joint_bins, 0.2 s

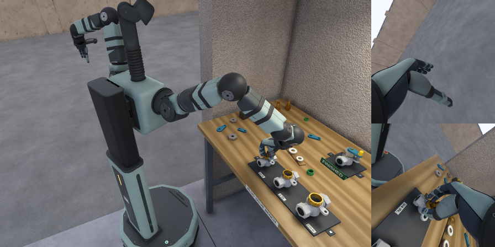R joints -12 128 121 89 -28 -66 -114, 280 -534 86, 0 0 -100, 35 94 0, 26, tips 13 20 104, 20 59 106, 5 58 105, -8 34 56. L joints 167 10 -115 111 -43 -23 -7, 74 628 304, 0 3 -100, -31 -95 -3, 81, tips 13 10 103, 18 -89 104, 3 -89 105, -11 -90 102. Torso joints 701. Base. Camera -441 -881 810, 52 62 -58, 73 -68 -7

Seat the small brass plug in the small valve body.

128 127 129 127 128 127 128 81 128 128 128 128 128 128 128 128 128 128 128 128 128 128 128 128 128 128 128 255 128 128 128 128 128 128 128 128 128 128 128 128 128 128 128 128
